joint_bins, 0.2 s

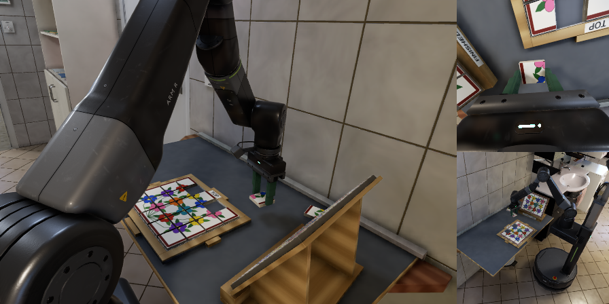R joints -28 53 79 0 48 37, 574 202 80, 0 0 -100, 14 99 0, 50. Torso joints 466. Base. Camera 74 -270 500, 57 72 -40, 79 -61 4

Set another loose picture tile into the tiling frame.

119 125 134 128 125 77 106 128 128 128 128
